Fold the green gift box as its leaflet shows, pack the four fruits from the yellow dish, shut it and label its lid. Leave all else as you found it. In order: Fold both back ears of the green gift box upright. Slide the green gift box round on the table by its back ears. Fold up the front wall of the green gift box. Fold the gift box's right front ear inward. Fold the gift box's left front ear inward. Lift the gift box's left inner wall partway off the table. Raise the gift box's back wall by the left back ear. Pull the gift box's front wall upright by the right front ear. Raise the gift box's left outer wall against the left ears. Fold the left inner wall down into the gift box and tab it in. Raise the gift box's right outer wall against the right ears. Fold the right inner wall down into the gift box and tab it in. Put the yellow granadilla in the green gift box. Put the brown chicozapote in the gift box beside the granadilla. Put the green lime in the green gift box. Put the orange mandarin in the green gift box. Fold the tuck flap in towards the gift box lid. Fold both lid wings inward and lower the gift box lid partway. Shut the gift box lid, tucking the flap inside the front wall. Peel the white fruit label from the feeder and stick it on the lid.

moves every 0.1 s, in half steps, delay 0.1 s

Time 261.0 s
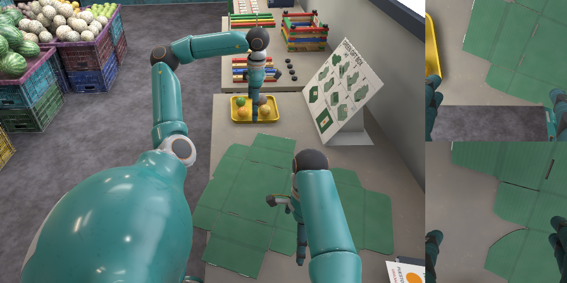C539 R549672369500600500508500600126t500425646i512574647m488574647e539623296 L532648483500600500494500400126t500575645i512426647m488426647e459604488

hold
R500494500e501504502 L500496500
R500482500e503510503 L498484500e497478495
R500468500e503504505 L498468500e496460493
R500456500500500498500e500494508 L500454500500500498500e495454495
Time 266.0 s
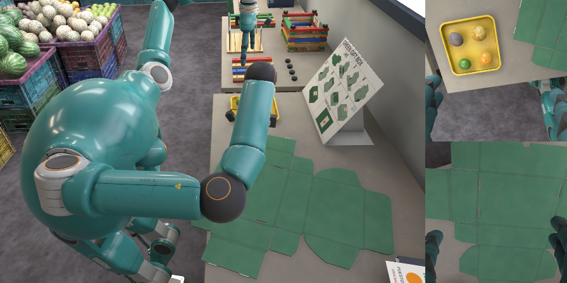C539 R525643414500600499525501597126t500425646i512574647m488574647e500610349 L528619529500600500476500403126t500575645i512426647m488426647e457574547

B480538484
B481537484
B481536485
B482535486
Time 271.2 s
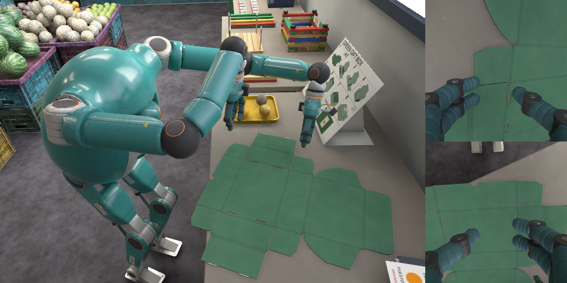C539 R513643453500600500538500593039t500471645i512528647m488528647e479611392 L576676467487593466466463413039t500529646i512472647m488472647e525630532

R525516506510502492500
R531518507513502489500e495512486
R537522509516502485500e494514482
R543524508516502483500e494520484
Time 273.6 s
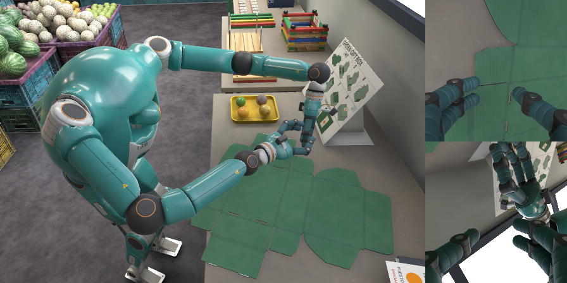C539 R567648441581502559443477579039t500471645i512528647m488528647e457646366 L577676467486593466466463413039t500529646i512472647m488472647e525630531

R480472491445474429500e501492496
R475492492440474434500e501488494
R475510486436472440500e503484495
R476524478432472447500e503478495
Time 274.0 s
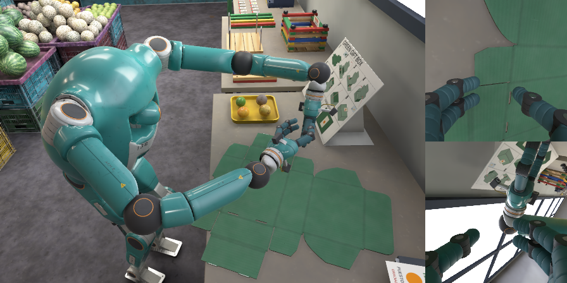C539 R563641439564491576433542561039t500471645i512528647m488528647e457643365 L577676467486593466466463413039t500529646i512472647m488472647e525630531

R479540468431474455500e504474493
R481548459433474463500e504472493
R482556444431474469500e504472493
R485558433434476476500e503472495
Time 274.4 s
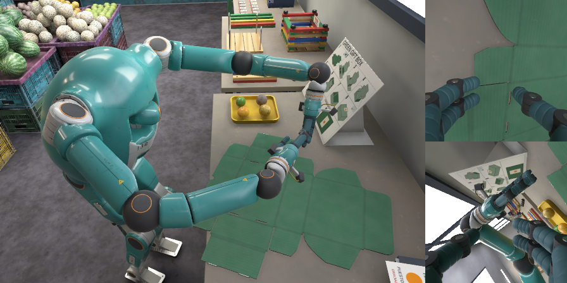C539 R557649433547514587447583515039t500471645i512528647m488528647e457638363 L577676467487593466466463413039t500529646i512472647m488472647e525630531

R485558424436478483500e503474495
R483558416439478488500e503474495
R482554411444480493500e503476495
R481546407447484500500e503476497
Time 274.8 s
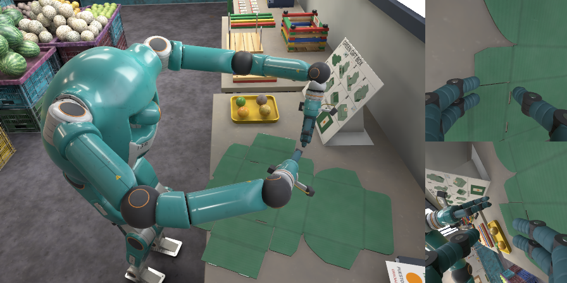C539 R553663416536548580461586466039t500471645i512528647m488528647e458633362 L577676467487593466466463413039t500529646i512472647m488472647e525630531

R481540407450486503500e503478497
R479532409456486504500e503480497
R478528412459488507500e500484498
R478516419463492508500e500484498
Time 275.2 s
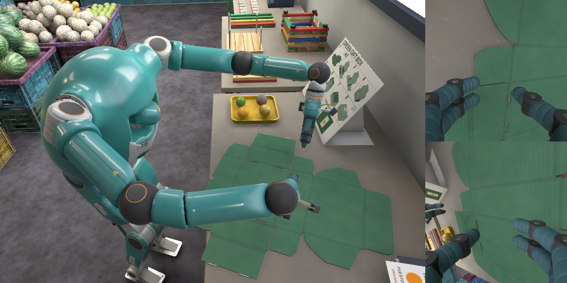C539 R548672396527574561466567434039t500471645i512528647m488528647e458629361 L577676467486593466466463413039t500529646i512472647m488472647e525630531

R478514429469494509500e500486498
R477512439475494510500e502488499
R481508448479496509500e502490499
R485504459484496506500e500492500
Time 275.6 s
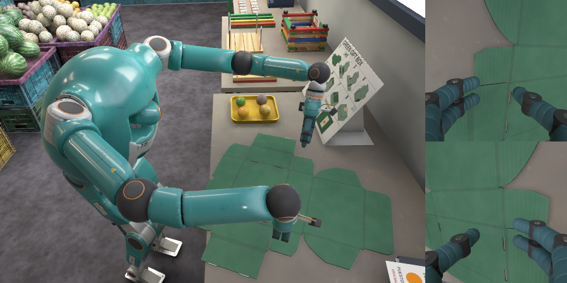C539 R543676378517589542466545417039t500471645i512528647m488528647e458625360 L577676467486593466466463413039t500529646i512472647m488472647e525630531

R489502469488498505500e500496502
R492500480493498504500
R496502491
R500500498498500500500
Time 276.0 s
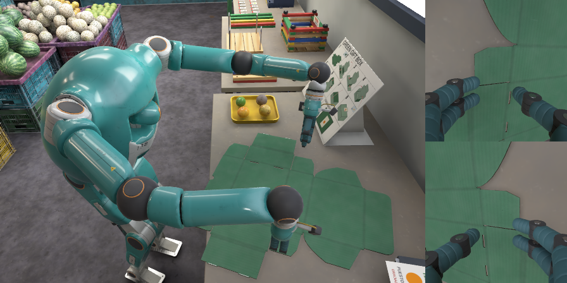C539 R540676372513592536466538414039t500471645i512528647m488528647e458625361 L577676467487593466466463413039t500529646i512472647m488472647e525630531

R500500500
hold
hold
R499542504 L500542498
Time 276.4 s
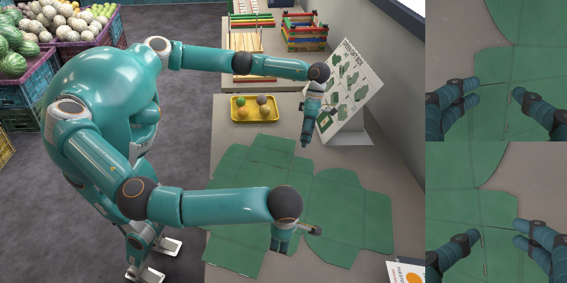C539 R540676371514593535466537414039t500471645i512528647m488528647e458624360 L577676467487593466466463413039t500529646i512472647m488472647e525630531

R500580508 L499580496
R501584506 L499586498500500502500
R501556502 L502558499
R498530500 L500530500
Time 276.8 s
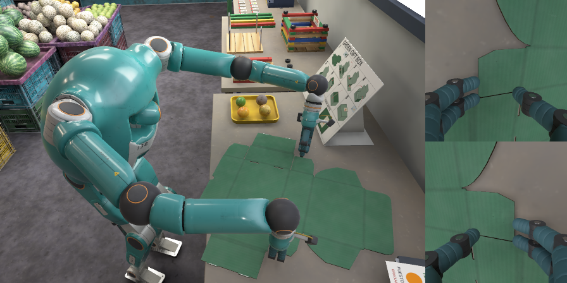C539 R540689373513593535467537414039t500471645i512528647m488528647e458631362 L576689467486593466466463414039t500529646i512472647m488472647e524636530

L498512500
hold
Rm500502501 Li500499500m500499500
R501506502i500502501m500503501
R504500511i500503501 L496500491i500498500
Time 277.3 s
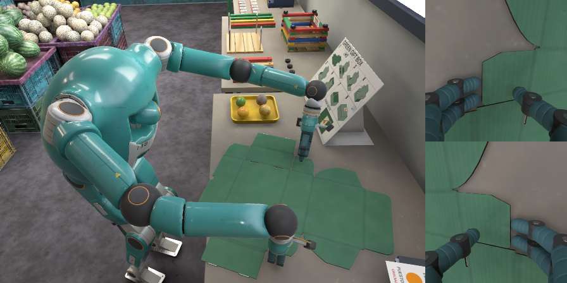C539 R540692372514593534467537413037t500471645i512526646m488526646e458632362 L577692467486593465466463414038t500529646i512473646m488473646e524637530

R506496518 L494496482
R508496520i500503501m500503501 L492496480
R506496516m500502501 L495496485
R505492514 L495490488
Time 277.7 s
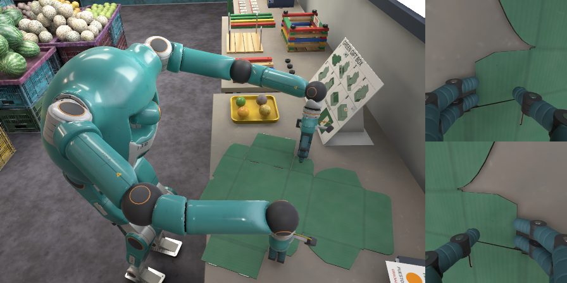C539 R541691375513593534466537413042t500471645i512531647m488531647e459632363 L576692464486593466466463413041t500529646i512470646m488470647e524637528

R504484511i500497500m500498500 L496484491i500502500
R504474509m500496500 L498474491i500504500m500505500
R505466512i500494499m500494499 L496466489i500505500m500506499
R506462518i500493499m500493499 L494462484i500506500m500507499
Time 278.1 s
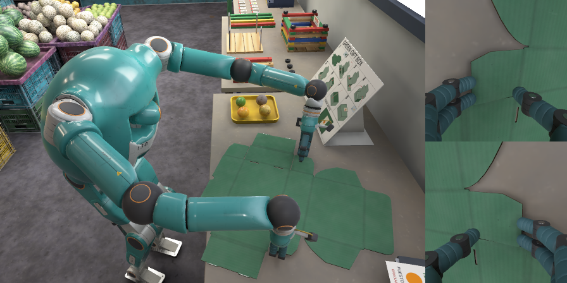C539 R541688376513593534466536413045t500471645i512533648m488533648e459630363 L575689463486593466466463413044t500529646i512468647m488468647e524636528

R507460522i500492499m500492499 L491462479i500508499m500508499
R511460531i500490498m500491498 L488460472m500509499
R514462538i500489498m500489498 L486462466i500510499m500510498
R516466545i500489498m500489498 L483468459m500511498
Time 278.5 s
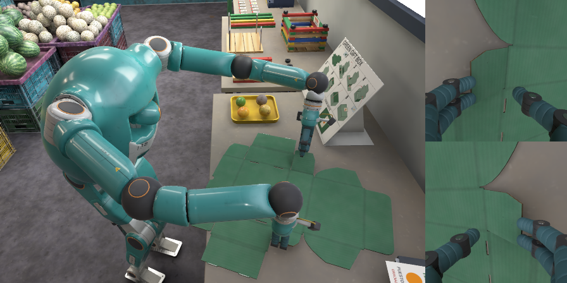C539 R542680378513593533466536413044t500471645i512533648m488533648e460626363 L574681460487593466467464413043t500529646i512468647m488468647e525632528

R516476545i500490498m500489498 L483476459i500510498m500510498
R508486520i500492499m500492499 L492486484
R493496486 L505494515
R484508463i500499501m500500501 L515506539i500500501m500499501
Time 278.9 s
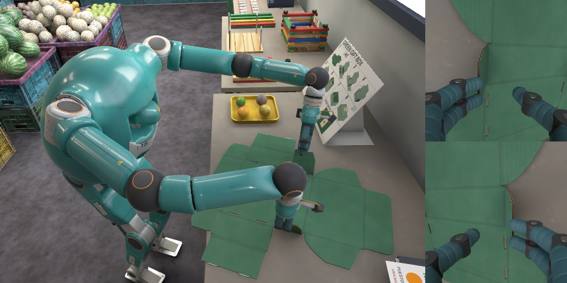C539 R545674384513593534466536413034t500471645i512522645m488522645e462624365 L572674455487593466466463413034t500529646i512477645m488477645e526629524

R483518457i500505501m500505501 L517518543i500495501m500495501
R488518471i500506501m500506501 L512518529m500495501
R497506487m500505501 Li500495501m500496501
hold
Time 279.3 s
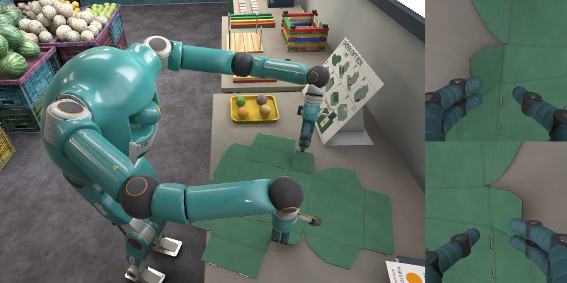C539 R542676377514593535466537414036t500471645i512525646m488525646e459625362 L575677462486593465466463414037t500529646i512475646m488475646e525631529

Ri500502500
R498506500 L501508502m500499500
R495540485 L508540518
R492572473 L512572528
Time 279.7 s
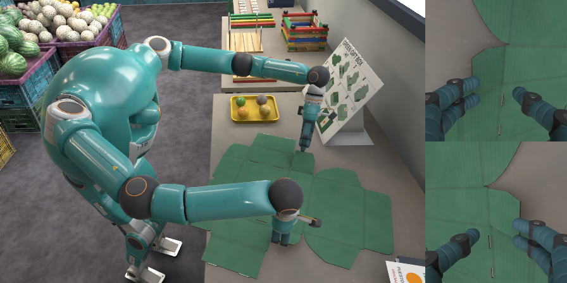C539 R542677377514593535467537414039t500471645i512527646m488527647e459625362 L575677462486593465466463414039t500529646i512472647m488473647e525631529

R499566496 L503564507
R510532525 L490532475
R515492541 L483494459
R515468543 L483468457
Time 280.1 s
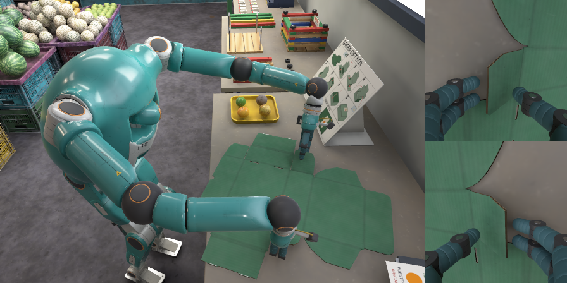C539 R542688376513593535467537414039t500471645i512528646m488527647e459631363 L575689463486593465466462414039t500529646i512472647m488472647e524636529

R518458545 L482458455
R517464549 L481464452
R519472550 L482474453e499496471
R516486545502500500500 L482484455498500500500
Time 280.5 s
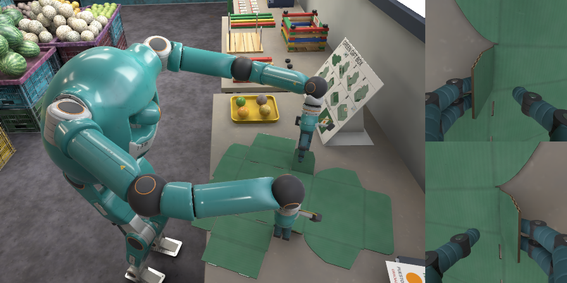C539 R545681386514593535466537413040t500471645i512528646m488528647e463627366 L571682453486593465466463414040t500529646i512472647m488472647e525633524

R518494547509500496500i500499500 L481494452491500504500i500501499
R519500552518500494500 L481500448482500506500
R519512550522500493500 L481512450480500508500m500501499
R518524545520500492500 L482524457479500509500i500502500
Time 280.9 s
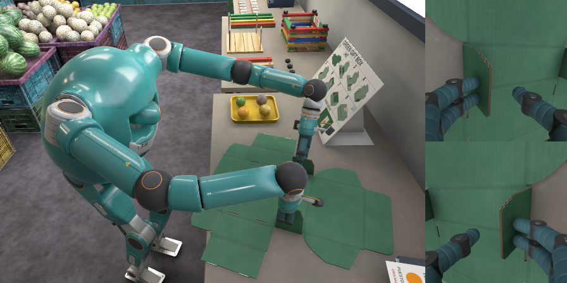C539 R549679396516590541467543416040t500471645i512529646m488529647e465628369 L568680443484590459467456416040t500529646i512471647m488471647e524634519

R514532534518500492500 L487532466482500508500i500501500m500502500
R510536525516500494500 L491536475484500506500m500501500
R507530514 L494530484i500501500
R503522507m500499499 L496522491496500501500
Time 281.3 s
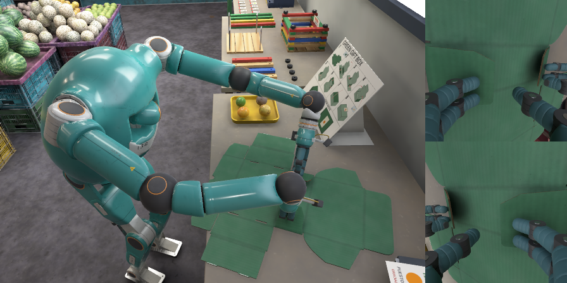C539 R553685405520583552470556423039t500471645i512528646m488528647e466635372 L564686435479583448470444423039t500529646i512472646m488473646e522640516

R501512502 L499512496m500499500
L500506500
Rm500501500
Rm500501501
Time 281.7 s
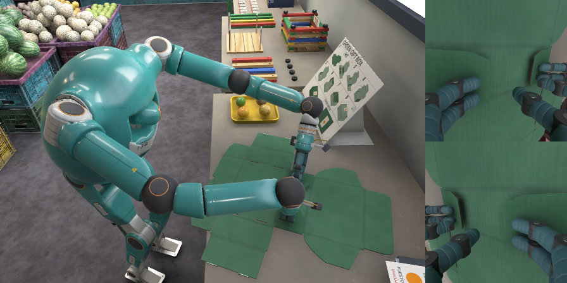C539 R553688406520582553470557423038t500471645i512527646m488527646e467636374 L564689434479582446470442424038t500529646i512473646m488473646e522642516

Ri500501501 Li500499500
hold
R500498500t500504500i500497500m500497500 L500498500502500499500t500495499i500504500m500503500
R497488495491500504500t500505500i500495500m500495500 L503486507511498496500m500504500
R495476488482500506500t500505500i500495500 L505474514518500494500t500495500i500504500m500504500
R494470482478500507500t500505500i500495500m500495500 L508472518523500491500t500496500i500504500m500504500
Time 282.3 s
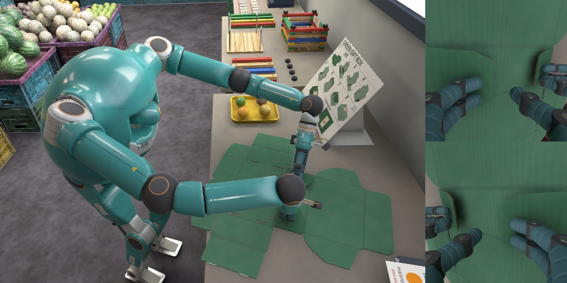C539 R553686405519585549469553421031t500475645i512524647m488524646e467635373 L564687435481585451470447421031t500525645i512476646m488476646e522641516

R491478477477500509500t500505500i500495500m500495500 L508480520525500491500t500496500i500504500m500504500
R490486473477500511500t500505500i500495500m500495500 L510486527525500491500t500495500i500504500m500504500
R489492469475500510500t500505500i500495500m500495500 L513492532523500491500t500496500i500504500m500504500
R487500468475500509500t500505500i500495500m500495500 L514498534523500489500t500496500i500504500m500504500
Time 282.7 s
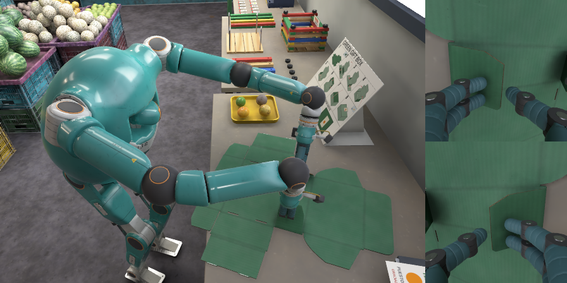C539 R551682399513593534466536413020t500481645i512518646m488519646e468628373 L566683440487593466466464413021t500519645i512481646m488480646e524634514

R485504468475500509500t500499500i500495500m500495500 L513504534525500490500t500496500i500504500m500504500
R487510466477500509500t500499500i500501500m500495500 L512508529523500491500t500496500i500504500m500504500
R489510469479500509500m500495500 L512510529522500493500t500496500i500504500m500504500
R492512480486500505500m500495500 L508512520514500495500t500496500i500504500m500504500
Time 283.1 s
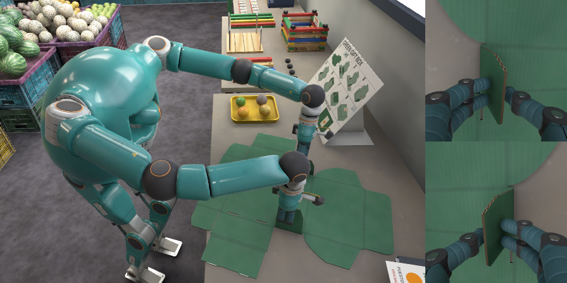C539 R548683391507598517464518408014t500482646i512514646m488513647e469625374 L569684448493598483465482408012t500515645i512486646m488485646e524630514

R496510491m500495500 L504510509t500496500i500504500m500504500
R497508493m500495500 L503508507t500496500i500504500m500504500
R497504493m500495500 L503502507t500496500i500504500m500504500
Rt500506498i500495499m500496498 Lt500496500i500504500m500504500
